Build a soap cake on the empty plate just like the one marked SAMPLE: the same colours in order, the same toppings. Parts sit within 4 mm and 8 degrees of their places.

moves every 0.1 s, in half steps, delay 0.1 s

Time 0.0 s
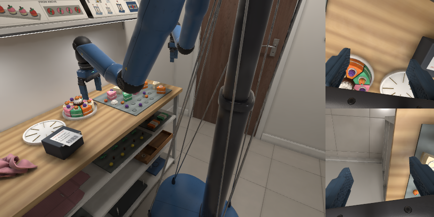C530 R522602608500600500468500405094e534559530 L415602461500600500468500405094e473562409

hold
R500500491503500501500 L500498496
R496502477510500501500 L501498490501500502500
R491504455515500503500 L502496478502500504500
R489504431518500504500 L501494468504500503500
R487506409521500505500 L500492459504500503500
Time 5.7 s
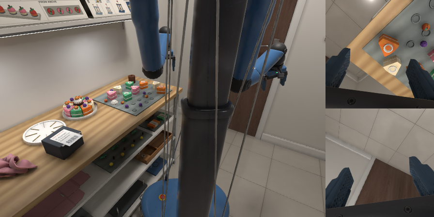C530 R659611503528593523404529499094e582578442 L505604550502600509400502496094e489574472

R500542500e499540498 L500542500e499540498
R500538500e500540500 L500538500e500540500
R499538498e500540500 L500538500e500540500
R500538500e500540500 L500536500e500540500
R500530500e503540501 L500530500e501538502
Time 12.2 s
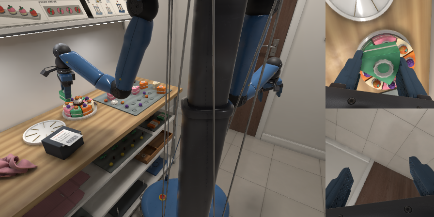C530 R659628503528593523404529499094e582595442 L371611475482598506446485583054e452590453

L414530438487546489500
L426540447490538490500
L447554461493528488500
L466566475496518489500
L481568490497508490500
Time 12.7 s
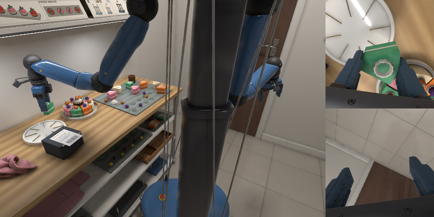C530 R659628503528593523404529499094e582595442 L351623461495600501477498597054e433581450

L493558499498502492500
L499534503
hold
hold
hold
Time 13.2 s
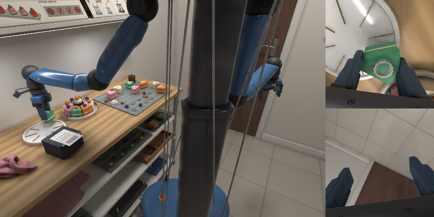C530 R659628503528593523404529499094e582595442 L350633460499600500479500598054e429578450

hold
L495510498
L491520496
L494524497
L497522499500500500500
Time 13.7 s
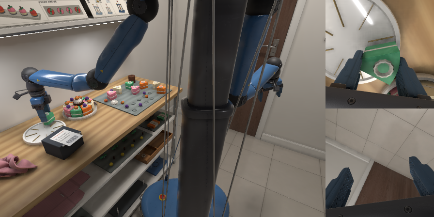C530 R659628503528593523404529499094e582595442 L349636460500600500479500598054e428577450

L502514499
L501508497500500500510
L501504497500500500508
hold
hold
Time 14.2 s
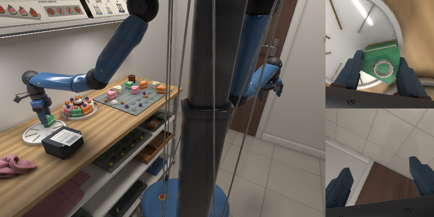C530 R659628503528593523404529499094e582595442 L349639459500600500479500598054e428577450

L500500500
hold
hold
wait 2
L500470500
L501440502
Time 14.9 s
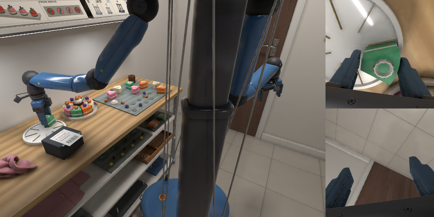C530 R659628503528593523404529499094e582595442 L349639459500600500479500598062e428577450

L512432509500498504500
L528438519502496508509
L551450531503492510500
L570462544502490508500
L588472557504488507500
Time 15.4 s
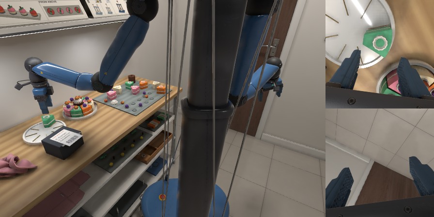C530 R659628503528593523404529499094e582595442 L355623463494600501476498597062e435582451

L600480566506486506500
L606488570507484505500
L606492570507484505500
L605498571508484502500
L604502569510484501500
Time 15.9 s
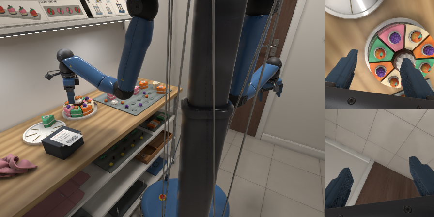C530 R659628503528593523404529499094e582595442 L381617481486599505464491593071e458592453

L605504568509486500500
L606508570510486497500
L606510570509486495500
L606512570508484493500
L606514570506484490500
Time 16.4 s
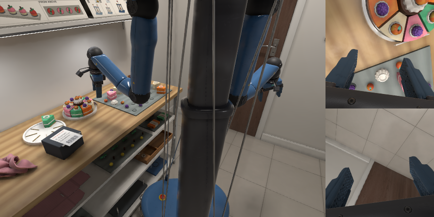C530 R659628503528593523404529499094e582595442 L410619500485598510451484586071e475595450

L604514569505486488500
L604516569503486489500
L606516570500484488500
L606516570500484488500
L605516571499486489500
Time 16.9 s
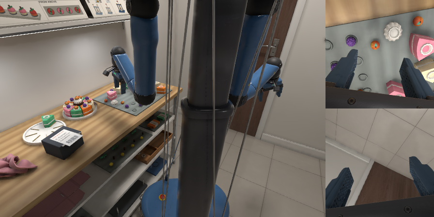C530 R659628503528593523404529499094e582595442 L438622518492599511438486577071e480596449

L606516570497486490500
L606516570497484490500
L606516570495484491500
L607516571494484494500
L606516570495484496500
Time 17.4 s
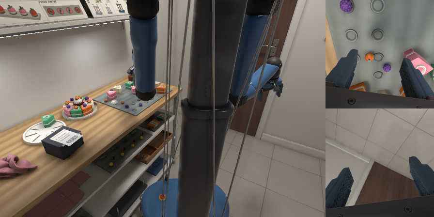C530 R659628503528593523404529499094e582595442 L467627537498600507426494567071e480595459

L604514569495486496500
L594512563494486497500
L581512552495488498500
L559510536496492497500
L536506524497494499500
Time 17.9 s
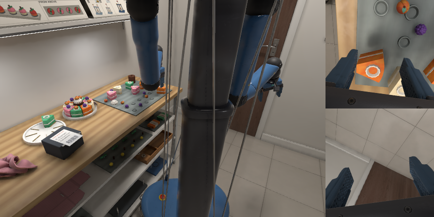C530 R659628503528593523404529499094e582595442 L493630555499600501418499557071e486590477

L517504511
hold
hold
hold
L502512504
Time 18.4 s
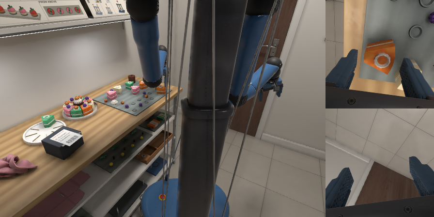C530 R659628503528593523404529499094e582595442 L498631558499600500416500555071e488588480

L504528507
L504534503
L502532499502500499475
L500524500
L500514500
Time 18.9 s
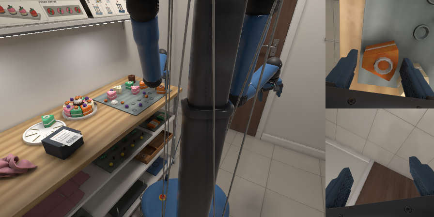C530 R659628503528593523404529499094e582595442 L499638559500600500417500555071e488588480

hold
hold
hold
hold
hold
L500488500
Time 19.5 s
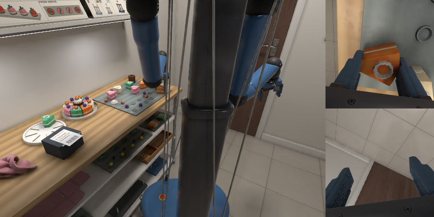C530 R659628503528593523404529499094e582595442 L499640559500600500416500555054e488588480

L496476497
L486470492504500498500
L473472480506500499500
L451472465507500501500
L431472453507500501500
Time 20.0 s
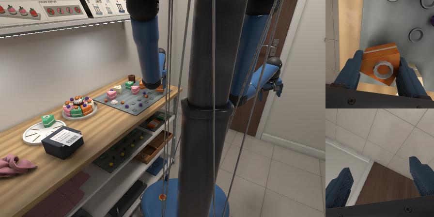C530 R659628503528593523404529499094e582595442 L496635557501600503416499555054e487590476

L416474441507500501500
L403474435508500502500
L398474430507498505500
L397472429506498506500
L398474430507500508500
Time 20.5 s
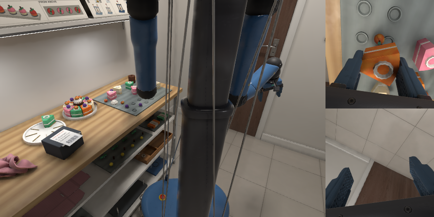C530 R659628503528593523404529499094e582595442 L472627540499599511416493554054e481595459

L398474430507500508500
L398474430505500509500
L399474432504500511500
L399476432502498512500
L399476432500498513500
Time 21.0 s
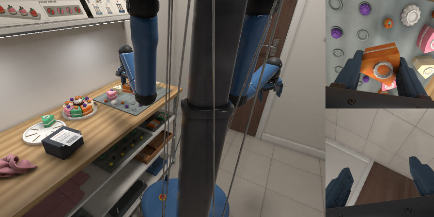C530 R659628503528593523404529499094e582595442 L444620521493598517417484554054e482596447

L397476433498498513500
L397478433498498513500
L397480433497500511500
L397480433494500510500
L396482434493498508500
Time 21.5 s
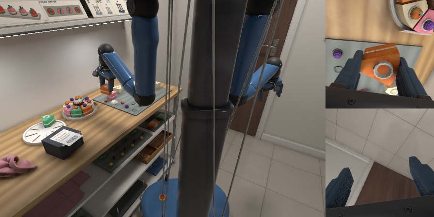C530 R659628503528593523404529499094e582595442 L417614502483597517419476553054e480596447

L396486434492498507500
L396490434491498505500
L393492433489498501500
L391498434490500499500
L391506434490500494500
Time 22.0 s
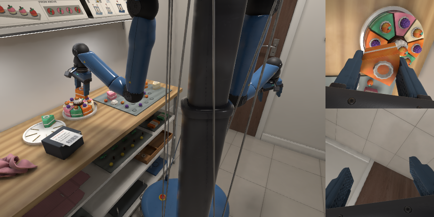C530 R659628503528593523404529499094e582595442 L388610484479597510419477554054e464594452

L393514433491498491500
L393520433492498490500
L391526434493500488500
L392530436495500487500
L404532441496500489500
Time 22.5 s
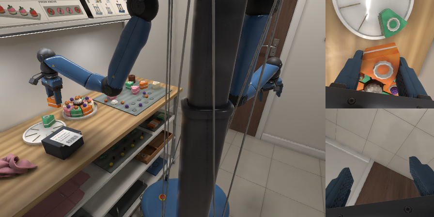C530 R659628503528593523404529499094e582595442 L359615466488599502417489555054e440585451

L419530448498500488500
L441526464499500489500
L461518478499500494500
L479510491498500496500
hold
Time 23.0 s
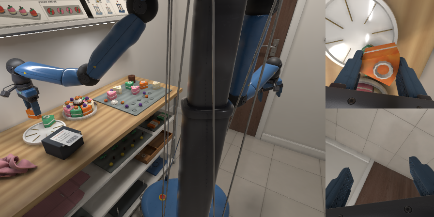C530 R659628503528593523404529499094e582595442 L340624454500600500416500555054e420570448

L500498500
hold
L500500500
L499512498
L498526496
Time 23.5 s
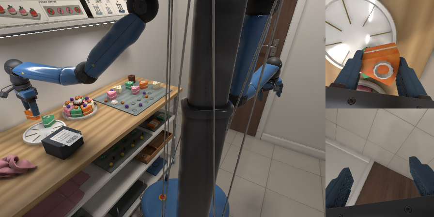C530 R659628503528593523404529499094e582595442 L339624453500600500416500555054e419569448

L499542498
L500552500
L500548500
L500536500
L502522499
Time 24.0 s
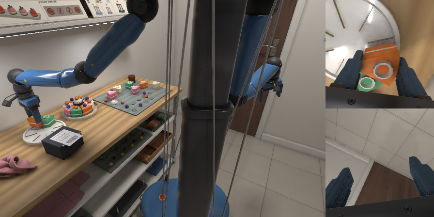C530 R659628503528593523404529499094e582595442 L339636453501600500416501555054e418568448

L504512498501500502510
L504504498501500502508
hold
L500500500
hold
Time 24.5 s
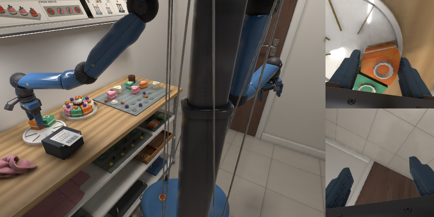C530 R659628503528593523404529499094e582595442 L339639453500600500416500555064e419569448

hold
hold
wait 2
L500468500
L501440502
L510436510501502502500
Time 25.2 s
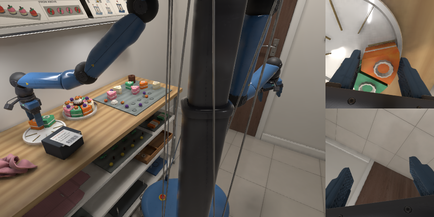C530 R659628503528593523404529499094e582595442 L339636453500600500416500555062e419569448

L522446524499502503509
L536454544499504503500
L551460564502504504500
L564468579502506504500
L572474590501506502500
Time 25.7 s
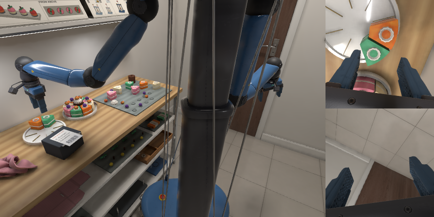C530 R659628503528593523404529499094e582595442 L347622462496600501418496557062e427576451

L577480595501506502500
L578486597501508502500
L577492595503508501500
L577498595503506501500
L577502595503506501500
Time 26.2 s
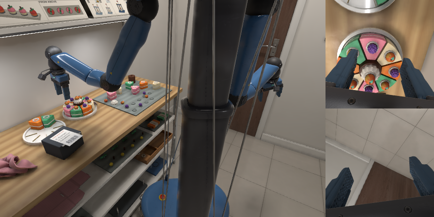C530 R659628503528593523404529499094e582595442 L367616487493600502422493562071e442584460

L577504595504508498500
L577508595503508496500
L577512595501506497500
L575516596501506497500
L574520594500508496500
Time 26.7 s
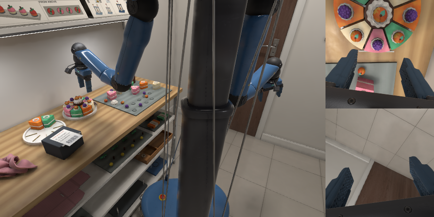C530 R659628503528593523404529499094e582595442 L388618514494600504426493567071e452587467

L574524594500508496500
L574526594500506496500
L576528593497506495500
L573526592497508495500
L566524583498506496500
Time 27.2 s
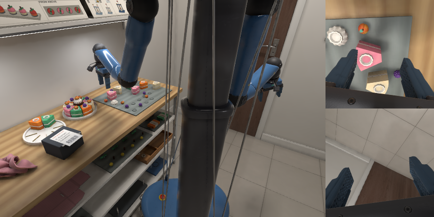C530 R659628503528593523404529499094e582595442 L409625540498600502430497572071e458586477

L556524570499504498500
L540520549499504498500
L524514532
L510508515
hold
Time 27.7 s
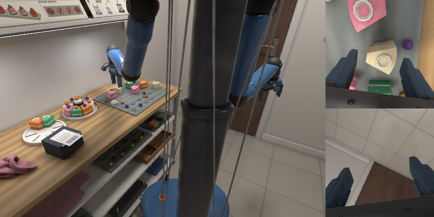C530 R659628503528593523404529499094e582595442 L422631557499600500433500574071e460582487

hold
L499512503
L498528505499500498500
L498534505
L498534501500500500475
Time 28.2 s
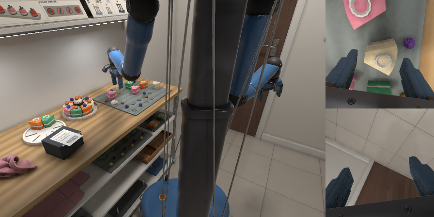C530 R659628503528593523404529499094e582595442 L423634558500600500433500575071e460581487

L500524500
L502512499
L500504500
hold
hold
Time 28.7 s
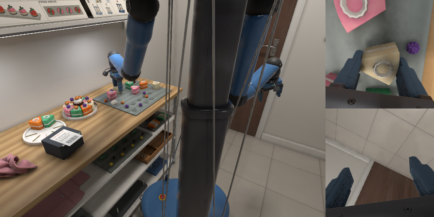C530 R659628503528593523404529499094e582595442 L422640558500600500433500575055e460581487

hold
hold
hold
L500476500
L500450500
L502432499503500501500
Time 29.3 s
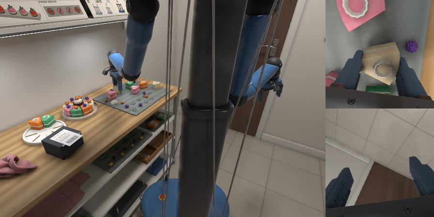C530 R659628503528593523404529499094e582595442 L422636558500600500433500575054e460581487

L500428496504500503490
L491436487506498503500
L479448477506494503500
L460460460506488503500
L443466445506484503500
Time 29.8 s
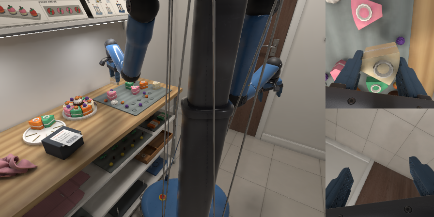C530 R659628503528593523404529499094e582595442 L419620554497600505431494572054e460583485

L429472429506480503500
L422474420505476504500
L421478413503476505500
L421482413503476505500
L422486411503474505500
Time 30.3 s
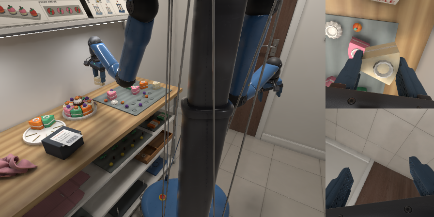C530 R659628503528593523404529499094e582595442 L399613533492599510418488556054e455586475

L423488410502474504500
L425488409502476504500
L428490410499476503500
L427494408498474501500
L429496407497474499500
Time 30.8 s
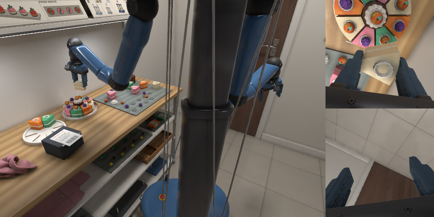C530 R659628503528593523404529499094e582595442 L378610508487599508407485534054e448586466

L432498405496476497500
L432500405498476496500
L434506404497474495500
L436510400496474493500
L438516399497476495500
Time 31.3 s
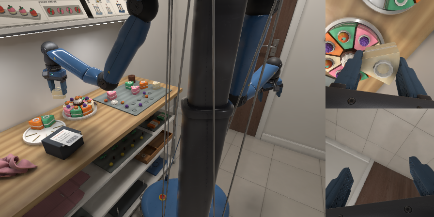C530 R659628503528593523404529499094e582595442 L359611481490599503401490511054e437582459

L438522399499476494500
L442526397499476494500
L444528398499476494500
L450530409497478495500
L459528425497482495500
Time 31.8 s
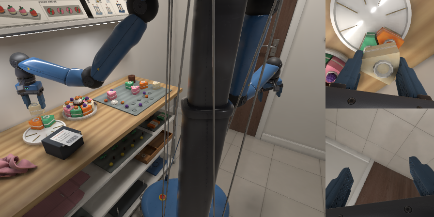C530 R659628503528593523404529499094e582595442 L343618453497600501401497488054e425575449

L472524445500486496500
L483518464501492497500
L491510484500496500500
hold
hold
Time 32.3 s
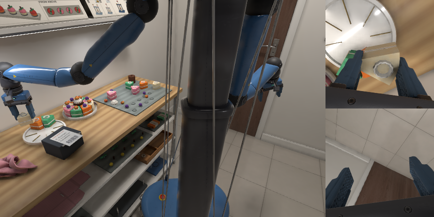C530 R659628503528593523404529499094e582595442 L337624442500600501402500479054e417568443

hold
hold
hold
L500512500
L500528500
L502544499
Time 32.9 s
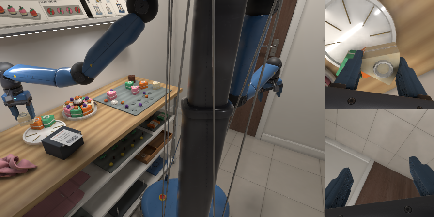C530 R659628503528593523404529499094e582595442 L337625442500600500402500479054e417568443

L500552500
L500548500
L500536500
L502522499
L503512501500502500510
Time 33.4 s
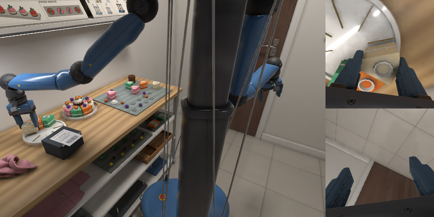C530 R659628503528593523404529499094e582595442 L337637442500600500402500479054e416567443

L503506501500500500508
hold
L500500500500500500500
L500500500
hold
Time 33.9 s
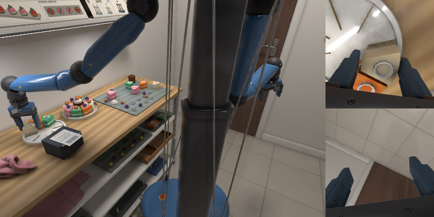C530 R659628503528593523404529499094e582595442 L337639442500600500402500479062e416567443

hold
hold
L502470499
L503442501
L508440511499492503500
L521450525500482504509
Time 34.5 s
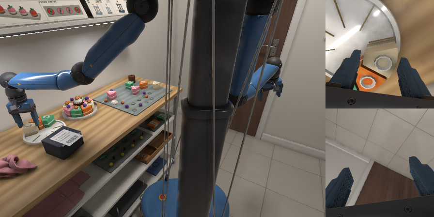C530 R659628503528593523404529499094e582595442 L338633442500600500402500479062e418568443

L537460546501468506500
L552466565503454505500
L566472583505442504500
L573478592505434504500
L579482598506430503500
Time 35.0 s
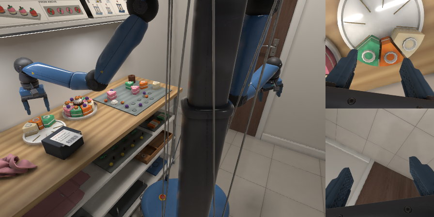C530 R659628503528593523404529499094e582595442 L349621456494600501415495447071e430579449

L579484598510430501500
L578488597512432500500
L580492597512430500500
L580494597511430499500
L579496598512430498500
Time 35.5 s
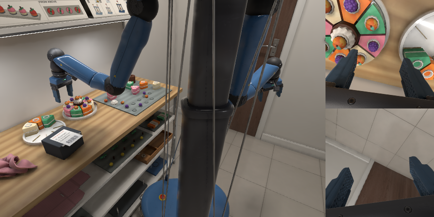C530 R659628503528593523404529499094e582595442 L370617483489599503466500406071e447588456

L577500599513430495500
L579504598511430492500
L579506598509432491500
L579508598508432489500
L579514598505430488500
